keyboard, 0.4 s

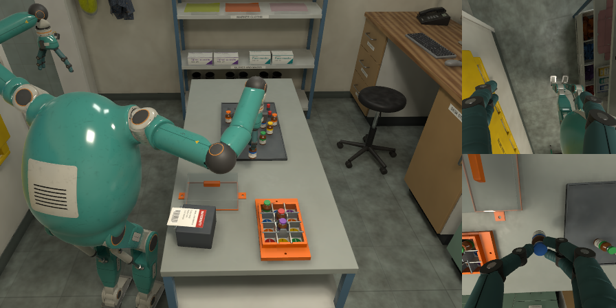R 81 771 1076, -1 100 1, -2 -1 100, 14, tips 0 -16 145, 12 15 146, -12 15 147. L -782 646 1489, 0 100 0, 97 0 -24, 126, tips 0 75 145, 12 -74 147, -12 -74 147. Base. Camera 1772, 0 61 80, 100 0 0

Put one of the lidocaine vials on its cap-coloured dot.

R> d13 s88 x14 thumb 0 -3 1 index 0 1 0 middle 0 2 1
